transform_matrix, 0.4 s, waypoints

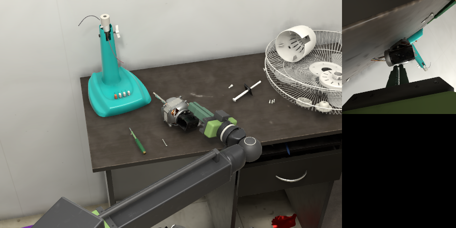R -18 -898 73, 95 -31 -5, 31 87 38, 6. Camera -718 263 1314, 41 -60 -68, -83 -55 -1
matrix: 0.073 0.308 0.949 -0.018 0.372 0.874 -0.313 -0.898 -0.925 0.376 -0.050 0.073; gripper: 0.006

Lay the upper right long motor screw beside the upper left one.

matrix: 0.097 0.297 0.950 -0.027 0.366 0.877 -0.311 -0.895 -0.926 0.378 -0.023 0.081; gripper: 0.000
